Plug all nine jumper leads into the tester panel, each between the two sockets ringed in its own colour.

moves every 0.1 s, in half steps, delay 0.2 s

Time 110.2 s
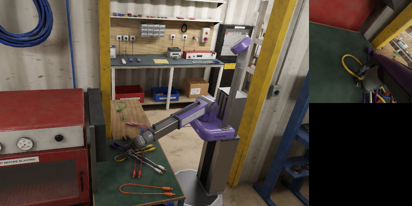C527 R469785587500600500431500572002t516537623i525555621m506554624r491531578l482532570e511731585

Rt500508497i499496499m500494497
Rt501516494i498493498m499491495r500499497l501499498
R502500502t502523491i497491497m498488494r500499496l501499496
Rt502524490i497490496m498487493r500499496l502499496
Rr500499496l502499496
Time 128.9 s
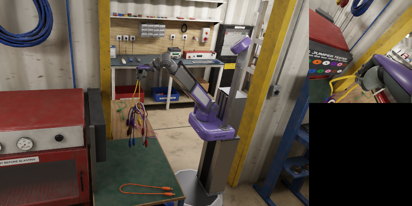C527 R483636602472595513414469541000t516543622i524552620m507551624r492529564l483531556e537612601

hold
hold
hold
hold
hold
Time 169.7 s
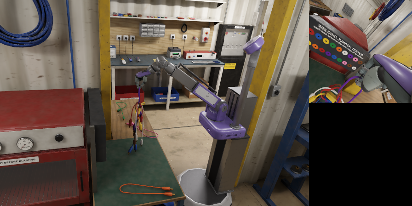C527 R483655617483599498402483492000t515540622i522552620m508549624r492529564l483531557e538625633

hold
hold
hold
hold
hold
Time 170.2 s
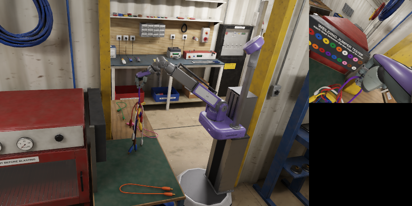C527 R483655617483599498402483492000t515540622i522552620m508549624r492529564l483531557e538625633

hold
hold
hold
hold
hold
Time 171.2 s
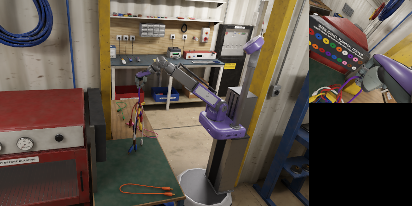C527 R483655617483599498402483492000t515540622i522552620m508549624r492529564l483531557e538625633

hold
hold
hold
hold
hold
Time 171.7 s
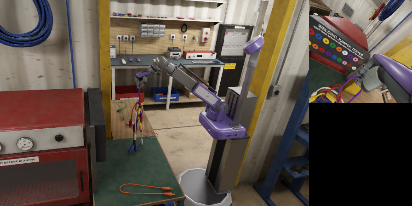C527 R483655617483599498402483492000t515540622i522552620m508549624r492529564l483531557e538625633

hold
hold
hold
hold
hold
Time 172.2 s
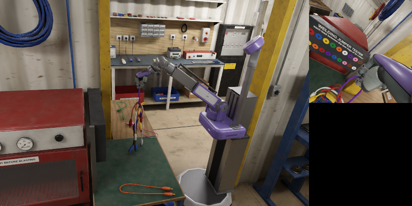C527 R483655617483599499402483492000t515540622i522552620m508549624r492529564l483531557e538625633

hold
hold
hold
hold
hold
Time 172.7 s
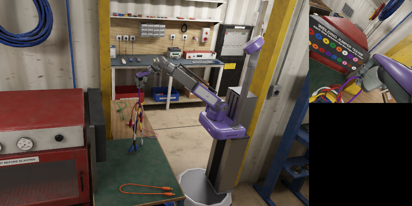C527 R483655617483599498402483492000t515540622i522552620m508549624r492529564l483531557e538625633

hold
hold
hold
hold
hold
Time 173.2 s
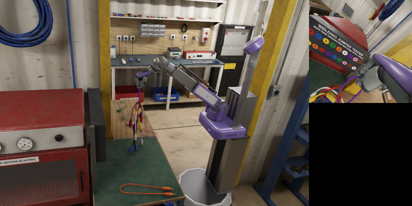C527 R483655617483599498402483492000t515540622i522552620m508549624r492529564l483531557e538625633

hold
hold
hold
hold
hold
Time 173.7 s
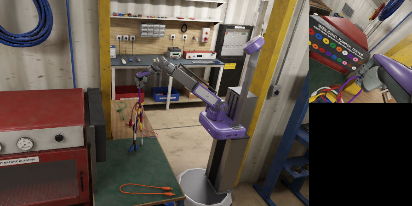C527 R483655617483599498402483492000t515540622i522552620m508549624r492529564l483531557e538625633

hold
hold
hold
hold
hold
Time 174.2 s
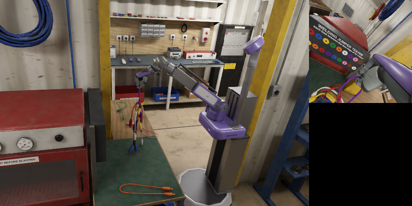C527 R483655617483599498402483492000t515540622i522552620m508549624r492529564l483531557e538625633

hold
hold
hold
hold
R504446504
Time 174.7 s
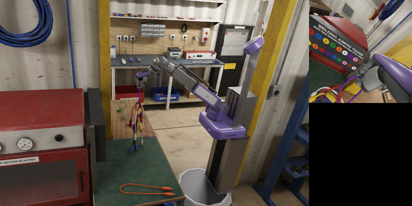C527 R483655617483599498402483492000t515540622i522552620m508549624r492529564l483531557e538625633

R504398504t505531483i497486494m496483490
R504368504t506535479i497484493m496480488
R502398504t506536478
R500534504t505537478
R500650504i495484492m497481488
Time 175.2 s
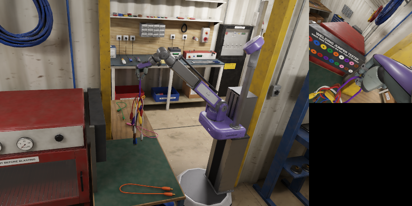C527 R484635617483599498402483492000t515540622i524551620m506548623r492529564l483531557e537606633

R502550504
R502388504
R504448504
R504606504
R500546502
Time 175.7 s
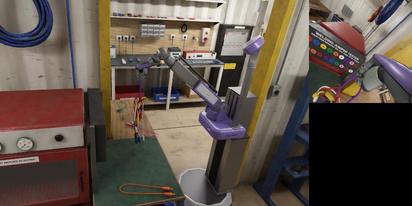C527 R484639618482598498402482492000t515541622i524551620m506548623r492529564l483531557e537611633

R500372502
R507360505
R507472505
R500560502
R498570502
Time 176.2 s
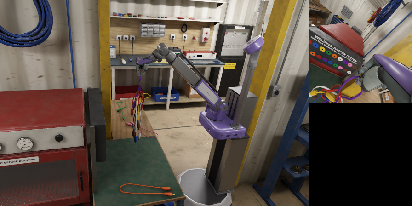C527 R484636618483599498402483492000t515541622i524551620m506548623r492529564l483531557e537607633

R504540504
hold
hold
hold
hold
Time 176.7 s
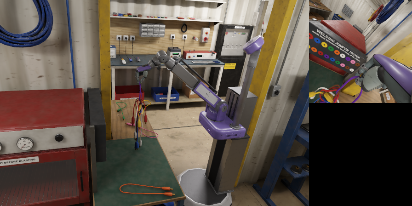C527 R484646618483599499402483492000t515541622i524551620m506548623r492529564l483531557e538616633

hold
hold
R502492504
hold
hold
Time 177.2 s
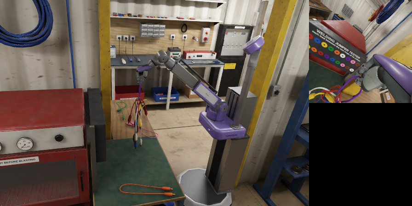C527 R483646617483599499402483492000t515541622i524551620m506548623r492529564l483531557e537616633

hold
hold
hold
hold
hold
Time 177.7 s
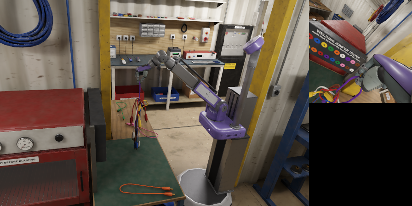C527 R483645618483599499402483492000t515541622i524551620m506548623r492529564l483531557e537616633

hold
hold
hold
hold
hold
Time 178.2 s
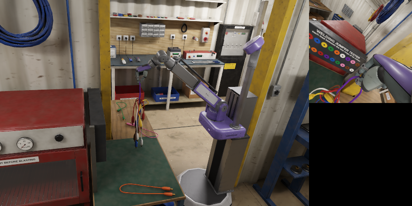C527 R483646618483599499402483492000t515541622i524551620m506548623r492529564l483531557e537616633

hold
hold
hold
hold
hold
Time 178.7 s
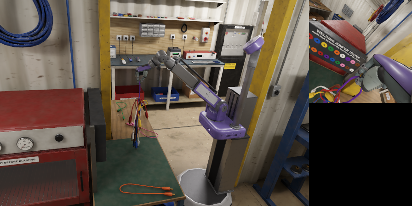C527 R483646618483599499402483492000t515541622i524551620m506548623r492529564l483531557e537616633

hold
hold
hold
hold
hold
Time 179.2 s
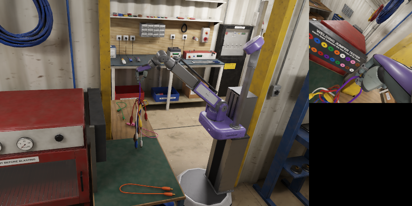C527 R483645617483599499402483492000t515541622i524551620m506548623r492529564l483531557e537616633

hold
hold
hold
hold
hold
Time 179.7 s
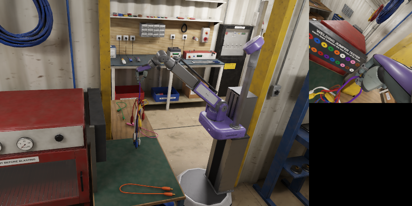C527 R483646618483599499402483492000t515541622i524551620m506548623r492529564l483531557e537616633

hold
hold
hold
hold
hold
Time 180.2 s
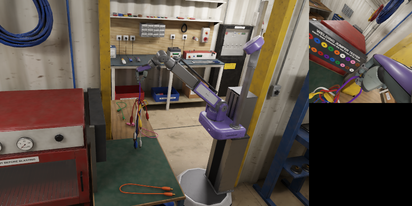C527 R483646617483599499402483492000t515541622i524551620m506548623r492529564l483531557e537616633

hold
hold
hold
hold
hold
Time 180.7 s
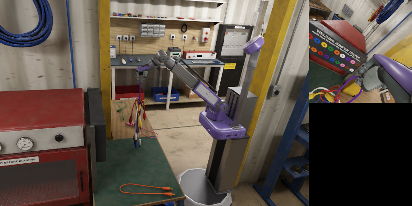C527 R483645618483599499402483492000t515541622i524551620m506548623r492529564l483531557e537616633

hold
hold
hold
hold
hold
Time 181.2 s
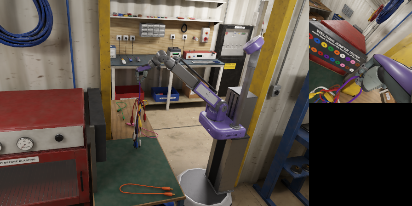C527 R483646617483599499402483492000t515541622i524551620m506548623r492529564l483531557e537616633

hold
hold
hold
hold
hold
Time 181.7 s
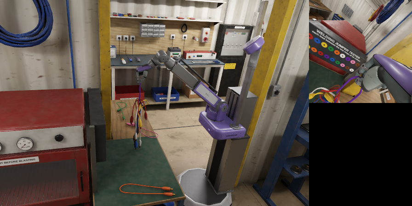C527 R483645618483599499402483492000t515541622i524551620m506548623r492529564l483531557e537616633

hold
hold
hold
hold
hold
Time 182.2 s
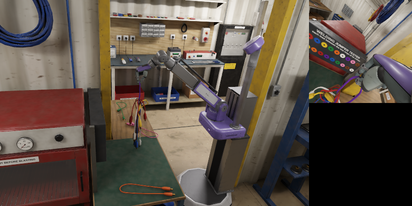C527 R483645618483599499402483492000t515541622i524551620m506548623r492529564l483531557e537616633

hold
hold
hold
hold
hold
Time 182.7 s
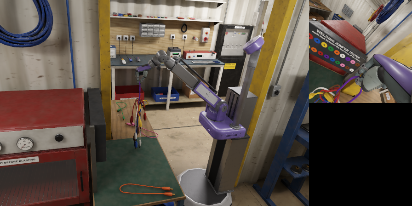C527 R483646617483599499402483492000t515541622i524551620m506548623r492529564l483531557e537616633

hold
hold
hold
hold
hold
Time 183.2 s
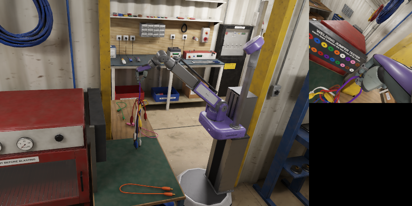C527 R483646618483599499402483492000t515541622i524551620m506548623r492529564l483531557e537616633

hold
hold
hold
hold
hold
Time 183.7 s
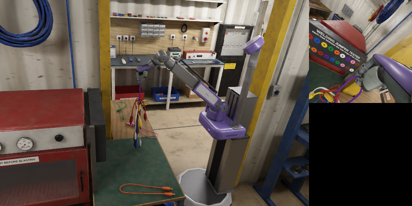C527 R483646618483599499402483492000t515541622i524551620m506548623r492529564l483531557e537616633

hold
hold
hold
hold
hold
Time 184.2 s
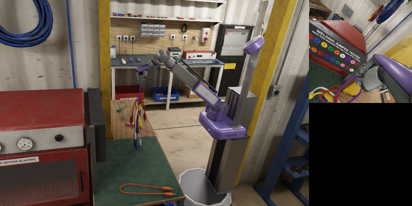C527 R483646618483599499402483492000t515541622i524551620m506548623r492529564l483531557e537616633

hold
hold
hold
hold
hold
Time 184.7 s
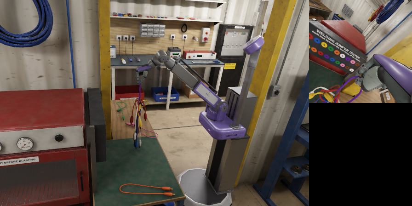C527 R483646618483599499402483492000t515541622i524551620m506548623r492529564l483531557e537616633

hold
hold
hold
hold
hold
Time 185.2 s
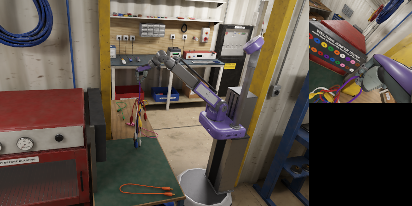C527 R483645618483599499402483492000t515541622i524551620m506548623r492529564l483531557e537616633

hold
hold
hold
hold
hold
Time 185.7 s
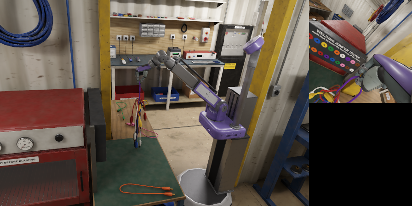C527 R483646618483599499402483492000t515541622i524551620m506548623r492529564l483531557e537616633

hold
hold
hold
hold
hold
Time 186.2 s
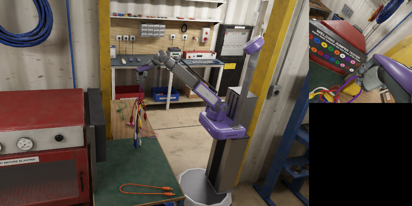C527 R483646617483599499402483492000t515541622i524551620m506548623r492529564l483531557e537616633

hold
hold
R502604504
R502674504
R502530504
R502344504
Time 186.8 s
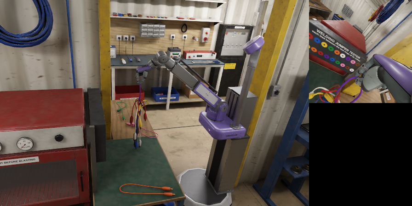C527 R483659618483599499402483492000t515541622i524551620m506548623r492529564l483531557e538632633

R504430504
R506630503
R500556502
R500364502
R504434504
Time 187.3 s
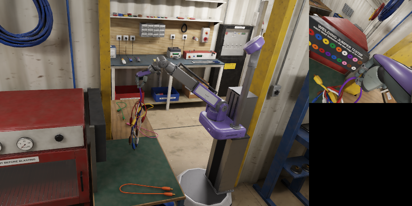C527 R484666618484599499402483492000t515541622i524551620m506548623r492529564l483531557e539632633

R507624505
R502554504
R502362502
R504432504
R507626505
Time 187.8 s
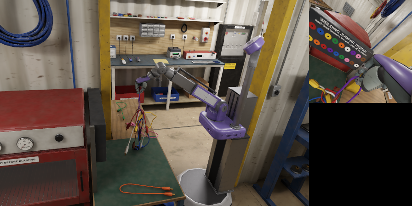C527 R483657617483599498402483492000t515541622i524551620m506548623r492529564l483531557e538620633

R500560504
R500370502
R504434504
R507634505
R502616504
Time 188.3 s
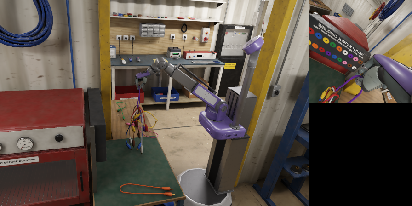C527 R483645617482598498402482492000t515541622i524551620m506548623r492529564l483531557e538618633

R500438502
R504354504
R506392503
R502450504
hold
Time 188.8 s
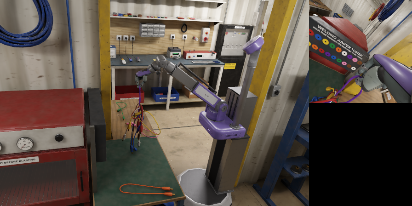C527 R484648618483599498402483492000t515541622i524551620m506548623r492529564l483531557e538617633

hold
hold
hold
hold
hold
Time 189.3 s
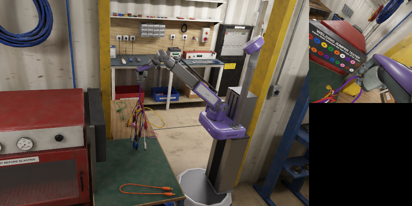C527 R483645618483599499402483492000t515541622i524551620m506548623r492529564l483531557e537616633

hold
hold
hold
hold
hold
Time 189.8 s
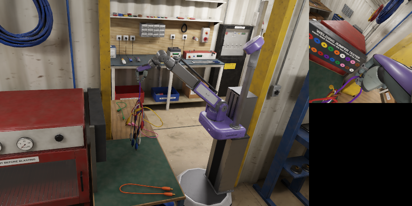C527 R483645618483599499402483492000t515541622i524551620m506548623r492529564l483531557e537616633

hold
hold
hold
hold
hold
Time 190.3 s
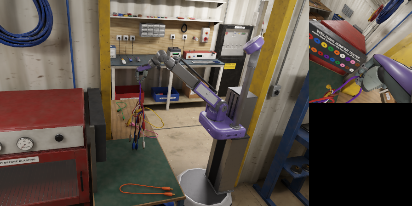C527 R483645618483599499402483492000t515541622i524551620m506548623r492529564l483531557e537616633

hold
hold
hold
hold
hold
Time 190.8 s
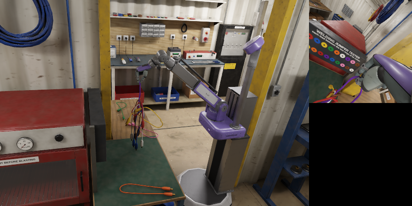C527 R483645618483599499402483492000t515541622i524551620m506548623r492529564l483531557e537616633

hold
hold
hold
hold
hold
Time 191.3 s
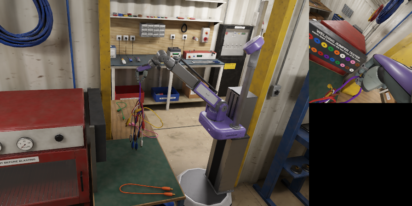C527 R483645618483599499402483492000t515541622i524551620m506548623r492529564l483531557e537616633

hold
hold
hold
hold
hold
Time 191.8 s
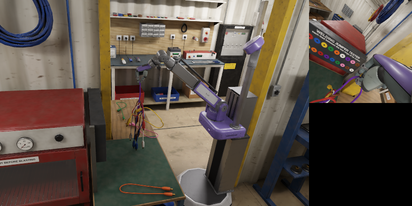C527 R483645618483599499402483492000t515541622i524551620m506548623r492529564l483531557e537616633

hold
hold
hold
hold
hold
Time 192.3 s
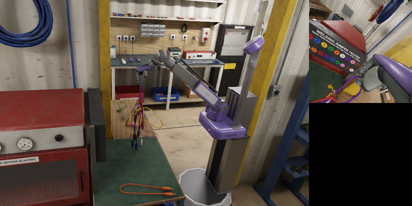C527 R483645618483599499402483492000t515541622i524551620m506548623r492529564l483531557e537616633

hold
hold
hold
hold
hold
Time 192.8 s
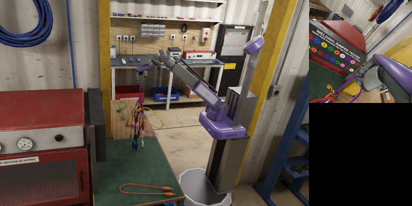C527 R483645618483599499402483492000t515541622i524551620m506548623r492529564l483531557e537616633

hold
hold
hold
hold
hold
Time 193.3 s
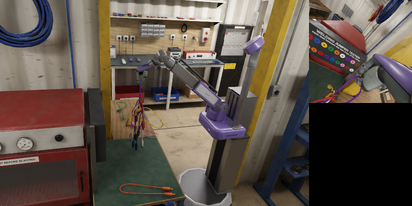C527 R483645618483599499402483492000t515541622i524551620m506548623r492529564l483531557e537616633

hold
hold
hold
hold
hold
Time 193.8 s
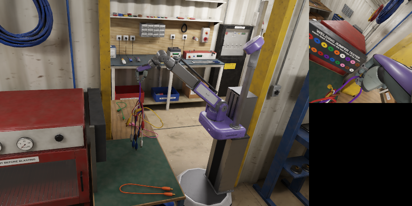C527 R483645618483599499402483492000t515541622i524551620m506548623r492529564l483531557e537616633

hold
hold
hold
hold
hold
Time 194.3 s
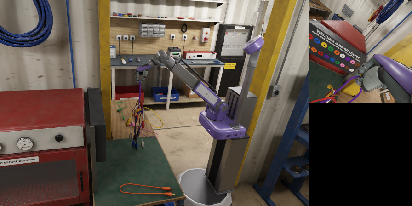C527 R483645618483599499402483492000t515541622i524551620m506548623r492529564l483531557e537616633

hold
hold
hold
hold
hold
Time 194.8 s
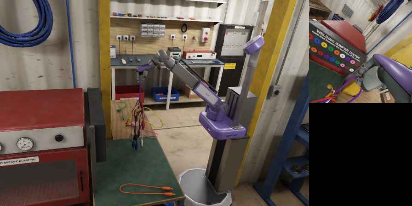C527 R483645618483599499402483492000t515541622i524551620m506548623r492529564l483531557e537616633

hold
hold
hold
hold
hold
